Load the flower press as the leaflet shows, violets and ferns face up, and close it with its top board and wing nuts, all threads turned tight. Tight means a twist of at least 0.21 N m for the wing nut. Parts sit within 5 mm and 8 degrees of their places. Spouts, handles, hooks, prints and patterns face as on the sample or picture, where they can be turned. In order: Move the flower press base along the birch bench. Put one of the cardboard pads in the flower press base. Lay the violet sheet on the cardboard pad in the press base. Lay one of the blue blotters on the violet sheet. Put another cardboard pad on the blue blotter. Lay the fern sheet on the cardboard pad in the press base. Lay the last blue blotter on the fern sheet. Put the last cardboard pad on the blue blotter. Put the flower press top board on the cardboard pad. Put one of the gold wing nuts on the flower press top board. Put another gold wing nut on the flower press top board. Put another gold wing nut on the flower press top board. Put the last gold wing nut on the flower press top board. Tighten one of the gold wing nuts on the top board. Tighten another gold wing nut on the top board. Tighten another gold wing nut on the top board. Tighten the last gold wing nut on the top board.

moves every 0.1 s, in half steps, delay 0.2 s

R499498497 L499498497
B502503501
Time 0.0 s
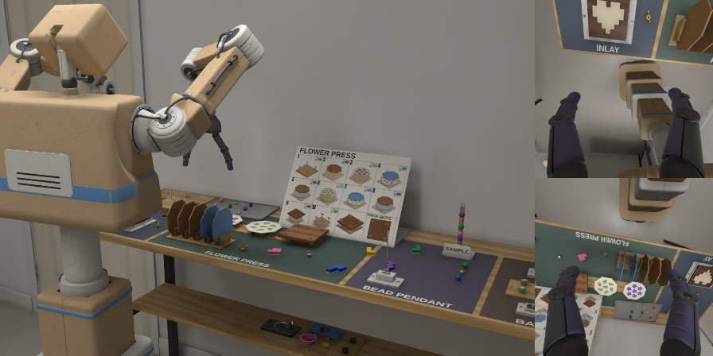C514 R455596671500600500407500536126t500426646i500574647e483510625 L369604706500600500593500464126t500575646i500426647e318519697

B507510505
B513520510
B520529514
B525538518
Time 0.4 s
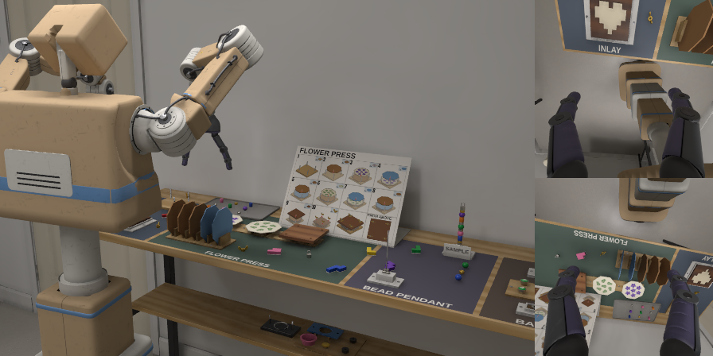C514 R450596677500600500406500534126t500426646i500574647e480510631 L364604711499600500594501466126t500575646i500426647e313519700

B530546522
B534552524
B536554525
B536556526
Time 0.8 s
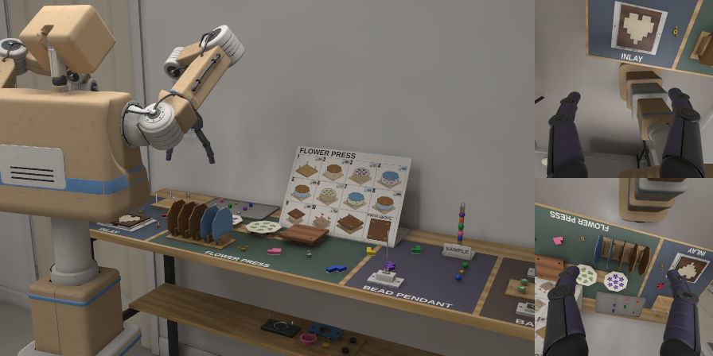C514 R433597698500600500404500529126t500426646i500574647e465510655 L345604727500600500596500471126t500575646i500426647e294519714

B535555526
B534553525
B533550524
B529543521
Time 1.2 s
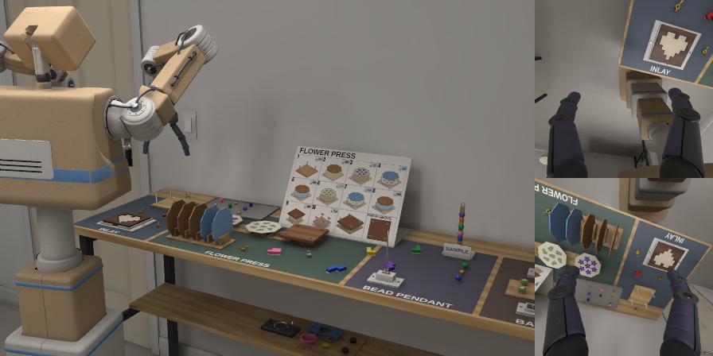C514 R410596724500600500402500522126t500426646i500574647e445510683 L320604746500600500598500479126t500575646i500426647e270519730

B523535517
B517526513
B510515507
hold
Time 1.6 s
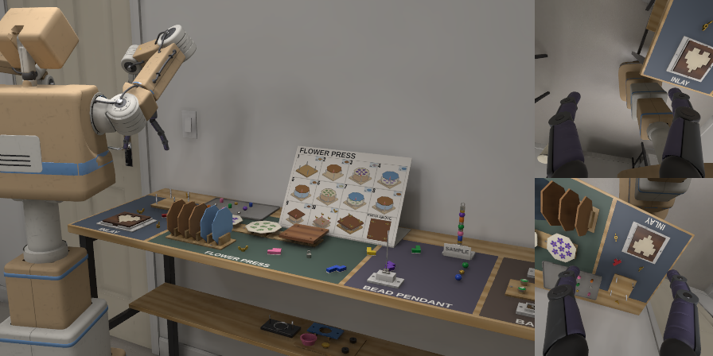C514 R392596741500600500401500517126t500426646i500574647e430510701 L301604759500600500599500484126t500575646i500426647e253519739

hold
hold
hold
hold
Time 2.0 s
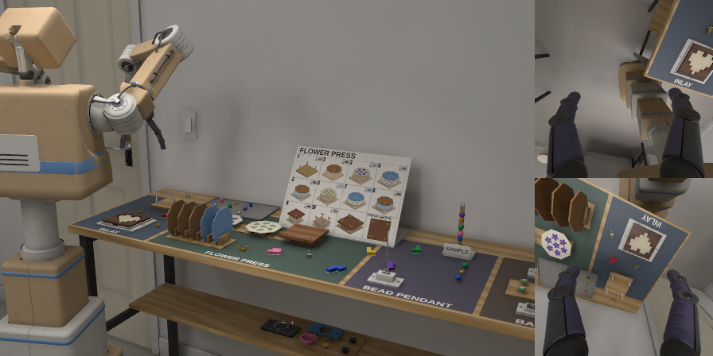C514 R392596742500600500401500516126t500426646i500574647e429510703 L301604759500600500599500484126t500575646i500426647e252519740

hold
hold
hold
R502504501
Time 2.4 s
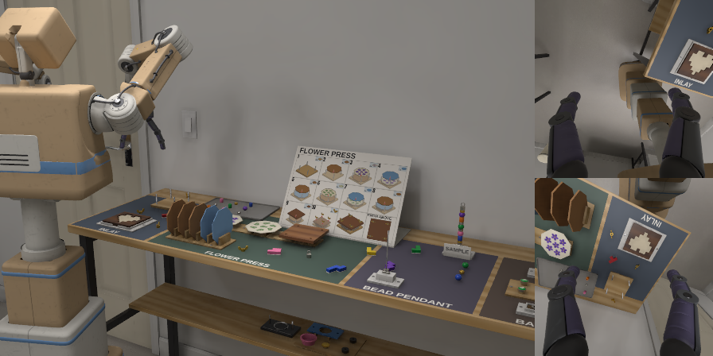C514 R391596742500600500401500516126t500426646i500574647e428510703 L300604759500600500599500484126t500575646i500426647e252519740

R503518510503502497500
R507544533511508494500
R513568556518512492500
R520586581526516488500
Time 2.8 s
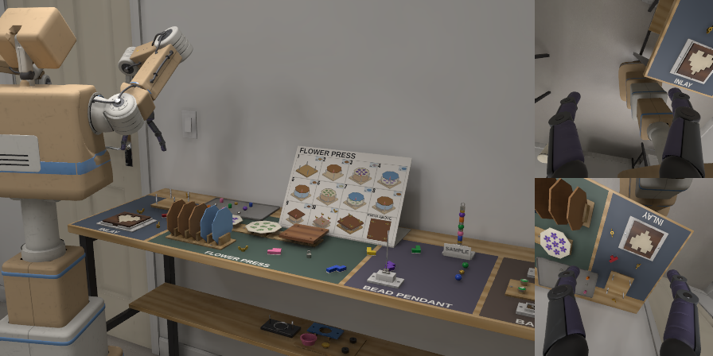C514 R393603747503600505402502520126t500426646i500574647e427513706 L300604759500600500599500484126t500575646i500426647e252519740

R527598598534520485500
R529602610538522485500e461574558
R527600613540520485500e466596555
R527600613541520488500e479624550
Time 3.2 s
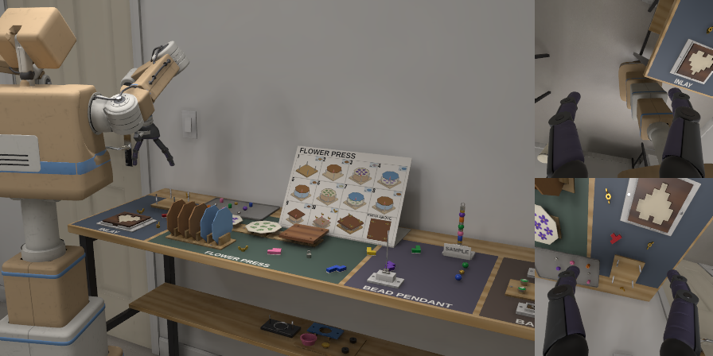C514 R397621766513597522406505532126t500426646i500574647e421526717 L300604759500600500599500484126t500575646i500426647e252519740

R527602607541520488500e476634540
R526594589536518490500e471620525
R518580569528512494500e473604513
R513558544521508495500e481578505
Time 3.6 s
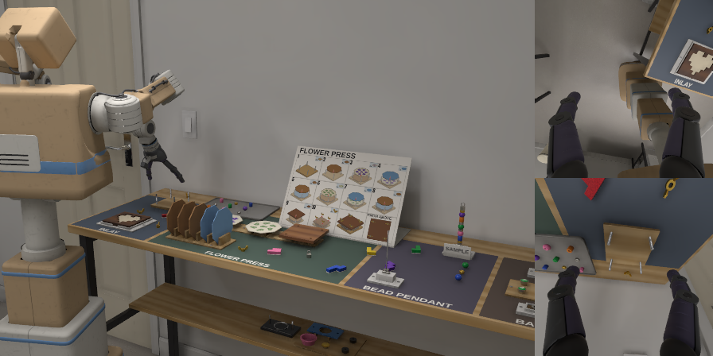C514 R403642789525587543411503546126t500426646i500574647e416550726 L300604759500600500599500484126t500575646i500426647e251519740

R507528520
R502510505
hold
hold
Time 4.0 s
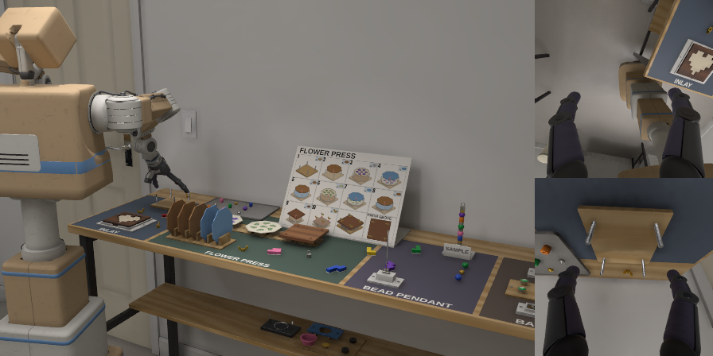C514 R405650796528582549413501549126t500426646i500574647e413561726 L300604759500600500599500484126t500575646i500426647e251519740

R501496498502500501500
hold
hold
hold
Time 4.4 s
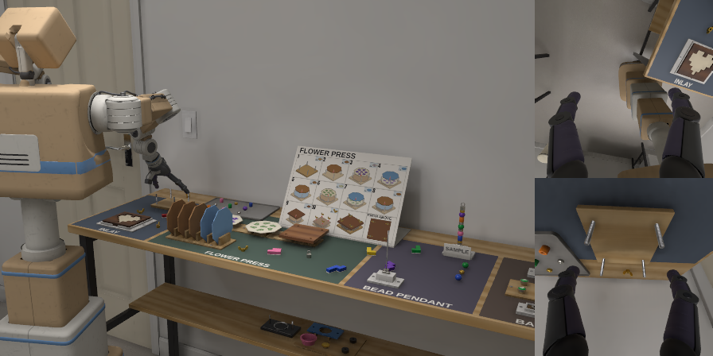C514 R405651796528582550413500549126t500426646i500574647e413561726 L300604759500600500599500484126t500575646i500426647e251519740

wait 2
R500498496
hold
R504502501
R506510507500498500500
R505520504
R503526499
R500530496
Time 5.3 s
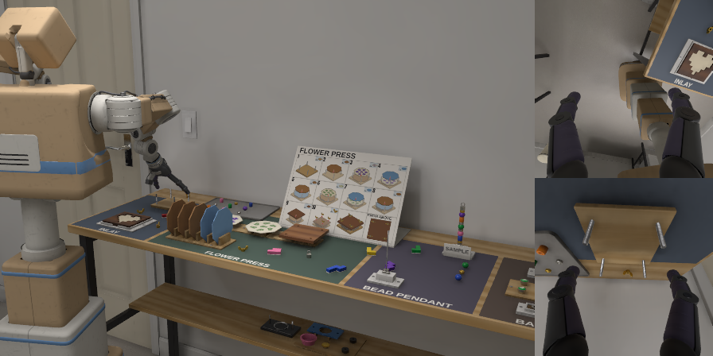C514 R406652797528582550413500549126t500426646i500574647e413563726 L300604759500600500599500484126t500575646i500426647e252519740

R499532497e491538496
R499532497e491538495
R501530496
R500524496
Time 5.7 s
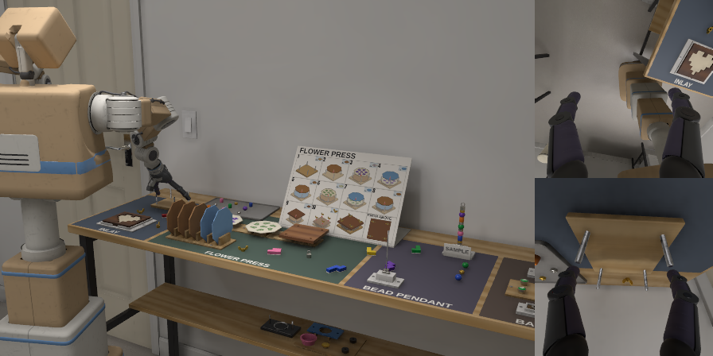C514 R406660797528582550413500549126t500426646i500574647e411570726 L300604759500600500599500484126t500575646i500426647e251519740

R500520496
hold
R501500498
hold
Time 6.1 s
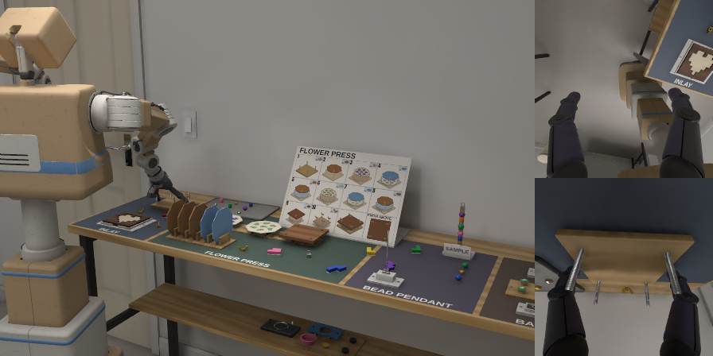C514 R406665797528582550413500549126t500426646i500574647e410573725 L300604759500600500599500484126t500575646i500426647e251519740

hold
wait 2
R500496494
R500494494
hold
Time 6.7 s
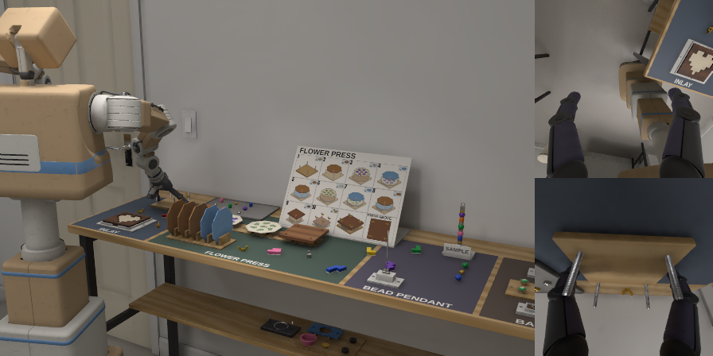C514 R406665797528582550413500549126t500426646i500574647e410573725 L300604759500600500599500484126t500575646i500426647e251519740

hold
R500496496
hold
Rt500509500i500495500
Rt500510500
Rt500504500i500496500
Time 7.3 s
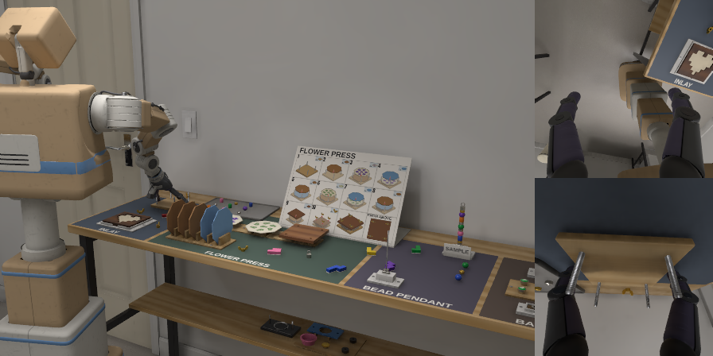C514 R406665797528582550413500549126t500426646i500573647e410573725 L300604759500600500599500484126t500575646i500426647e251519740

Rt500499500
Rt500504502i500488503
Rt500511503i500481505
Rt500515503i500478504
Ri500479504
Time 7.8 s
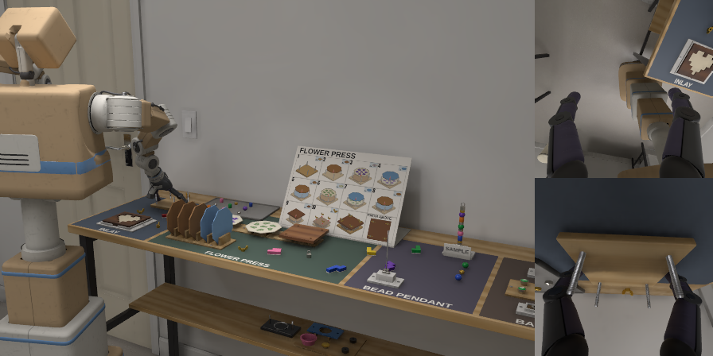C514 R406665797528582550413500549119t500432647i500567647e410573725 L300604759500600500599500484126t500575646i500426647e251519740

Rt500516503
Ri500478504
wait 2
R501492496
R501484496
R501462498
R499442497
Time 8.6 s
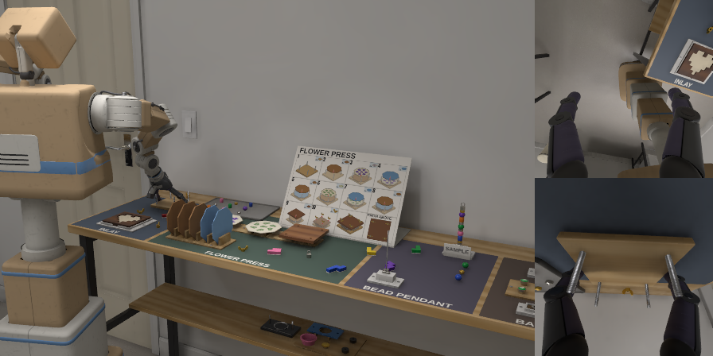C514 R406663797528582550413500549118t500433647i500568647e411572725 L300604759500600500599500484126t500575646i500426647e251519740

R500422496
R501412496
R501418498
R501434498e504458501
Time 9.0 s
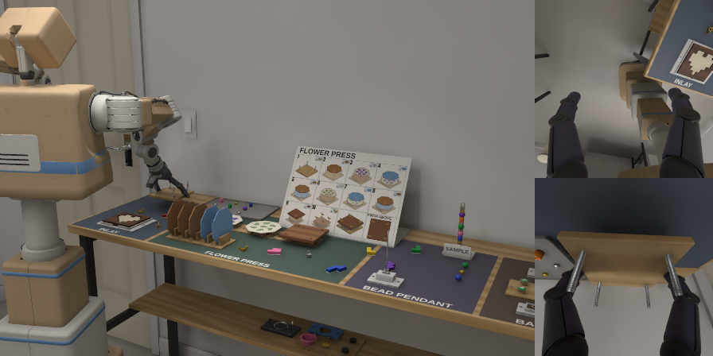C514 R406648797528582550412500548118t500433647i500568647e416562726 L300604759500600500599500484126t500575646i500426647e251519740

R499452497e497470501
R501472496e497484501
hold
hold
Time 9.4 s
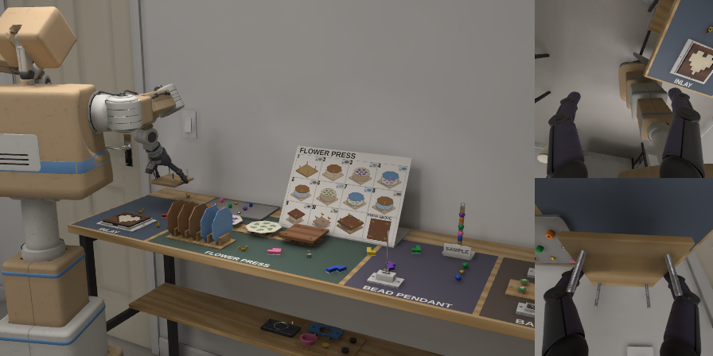C514 R406640797528582550413500549118t500433647i500568647e417555726 L300604759500600500599500484126t500575646i500426647e251519740

hold
hold
hold
B500496492
B499489479
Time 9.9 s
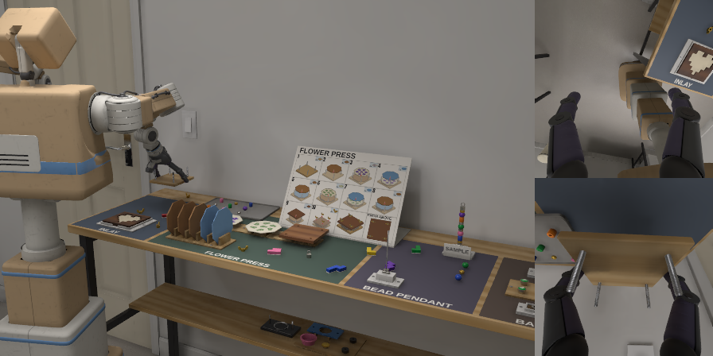C514 R406640797528582550413500549118t500433647i500568647e417555726 L300604759500600500599500484126t500575646i500426647e251519740

B498481464
B496474452
B495468439
B495464432
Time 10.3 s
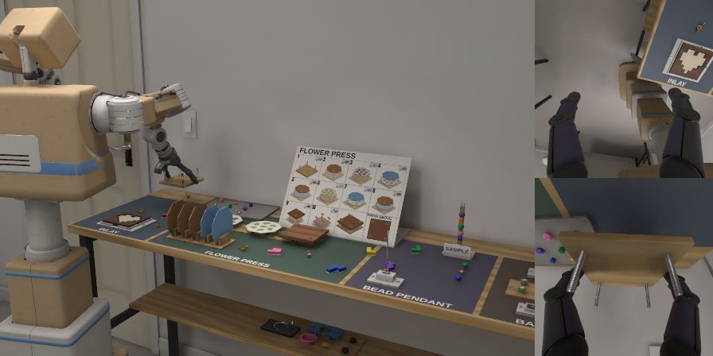C514 R430640784534582546419500559118t500433647i500568647e430555715 L320604759500600500596500473126t500575646i500426647e267519744

B494461426
B494460424
B494462426
B495464432
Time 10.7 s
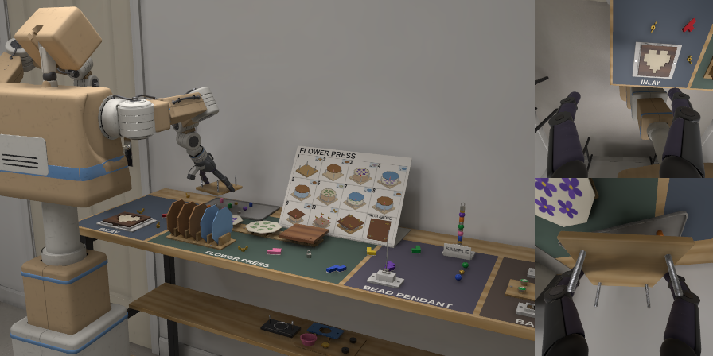C514 R464640758541582539431500573118t500433647i500568647e454555687 L352604754500600500589500455126t500575646i500426647e300519750

B495468439
B496475452
B497481464
B499489480
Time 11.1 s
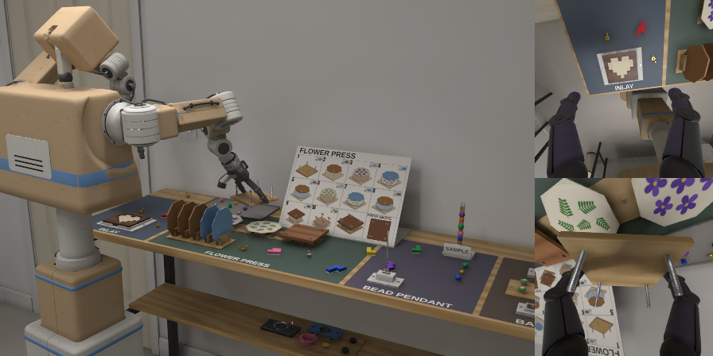C514 R493640728548582532445499584118t500433647i500568647e469555660 L382604744499600500580501440126t500575646i500426647e329519749

hold
hold
hold
hold
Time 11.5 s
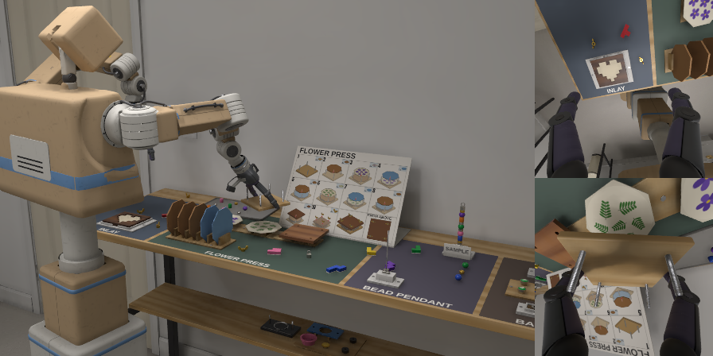C514 R497640722549582530448500585118t500433647i500568647e471555654 L387604742500600500578500437126t500575646i500426647e335519749

hold
R499496491
R501496485500498500500
R507496464500492500500
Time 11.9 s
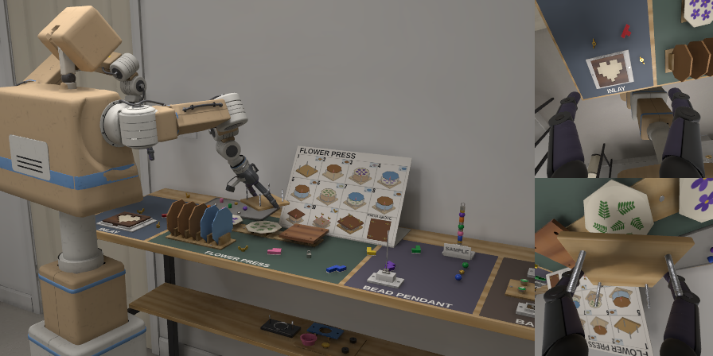C514 R497640721549582530448500585118t500433647i500568647e472555654 L387604741500600500578500437126t500575646i500426647e335519749

R515496437500488500500
R524496409499484502500
R532496390499480502500
R534496378499478502500e563482374
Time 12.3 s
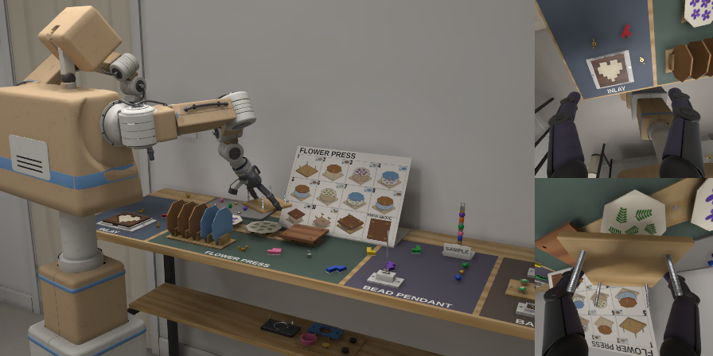C514 R500640710546582533441500581118t500433647i500568647e482553642 L387604742500600500578500437126t500575646i500426647e335519749

R533496375499478502500e553496357
R532496377499478502500e538514341
R532498377500478500500
R533496375500478500500e499526330
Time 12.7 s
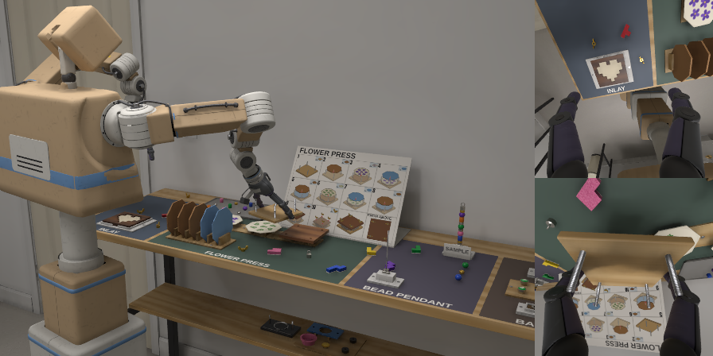C514 R508640681539583541428500569118t500433647i500568647e493552611 L387604741500600500578500437126t500575646i500426647e335519749

R533500380500478500500
R533512380501478498500
R530532389501478498500
R522556414501484498500
